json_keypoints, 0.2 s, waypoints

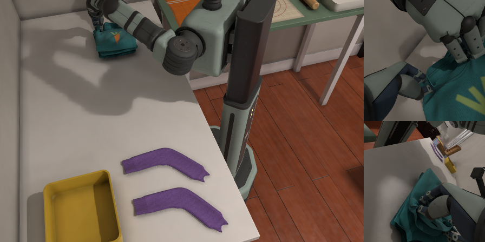R 551 -146 64, -3 4 -100, -58 82 5, 2, tips 10 31 104, 18 44 106, 3 47 106, -12 46 103. L 636 -71 61, -4 3 -100, -73 68 5, 5, tips 11 -28 104, 18 -46 106, 2 -47 107, -12 -48 104. Base. Camera -325 983 1001, 29 -58 -76, -89 -45 0
{"right": {"points": [554.5, -151.0, 183.8, 557.2, -154.9, 63.4, 544.7, -137.1, 64.5], "thumb": [9.8, 31.1, 103.6], "index": [17.9, 43.7, 105.8], "middle": [3.4, 47.3, 106.1], "ring": [-11.7, 45.8, 103.5]}, "left": {"points": [641.2, -73.7, 180.5, 626.9, -61.9, 61.3, 645.6, -79.1, 60.1], "thumb": [10.9, -28.3, 103.9], "index": [17.7, -45.9, 106.1], "middle": [1.7, -46.8, 106.7], "ring": [-11.8, -47.8, 104.2]}, "base": [0.0, 0.0, 0.000]}

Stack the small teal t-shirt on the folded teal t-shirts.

{"right": {"points": [557.1, -154.7, 181.6, 573.7, -179.0, 60.0, 532.8, -120.8, 63.6], "thumb": [12.8, 4.1, 104.6], "index": [16.9, 70.7, 105.8], "middle": [3.4, 72.4, 105.1], "ring": [-12.7, 72.8, 102.5]}, "left": {"points": [644.8, -76.0, 179.4, 613.8, -48.9, 61.2, 666.0, -97.0, 57.9], "thumb": [12.9, -4.3, 103.9], "index": [17.7, -70.8, 105.1], "middle": [2.2, -70.1, 105.8], "ring": [-11.8, -72.8, 103.2]}, "base": [0.0, -0.2, -0.001]}
